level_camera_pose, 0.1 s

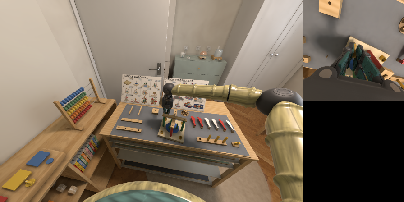R 121 588 594, 1 100 0, 99 -1 -17, 8. Base. Camera 701, 0 61 79, 100 0 0
R530647399501600500599499483008 B500500500

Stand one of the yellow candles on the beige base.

R530649399501600500599499483007
